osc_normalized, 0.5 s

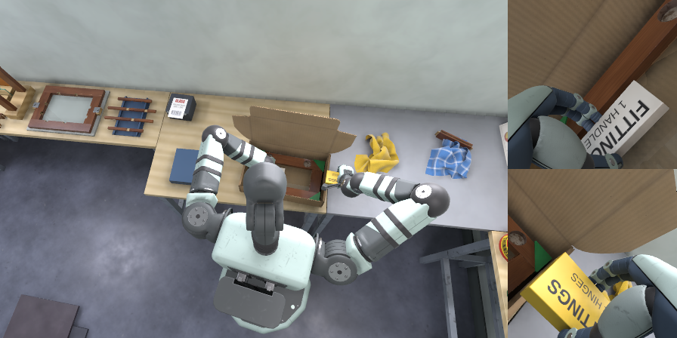R 440 -197 186, 0 2 -100, 100 8 0, 50, tips 13 8 104, 20 70 105, 6 70 105, -8 36 47. L 456 98 52, 1 0 -100, -100 -10 -1, 35, tips 13 -14 104, 20 -62 105, 5 -61 105, -8 -36 46. Base. Camera -83 -48 1397, 36 15 -92, 29 -95 -4

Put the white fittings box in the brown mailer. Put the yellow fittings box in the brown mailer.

[0.000, 0.000, 0.000, 0.000, 0.000, 0.000, 0.13, 0.008, 0.000, 0.000, 0.000, 0.000, 0.000, 0.000, 0.000, 0.000, 0.000, 0.000, 0.000, 0.000, 0.001, -0.064, 0.000, 0.000, 0.000, 0.50, 0.000, 0.000, 0.000, 0.000, 0.000, 0.000, 0.000, 0.000, 0.000, 0.000, 0.000, 0.000, 0.000, 0.000, 0.000]
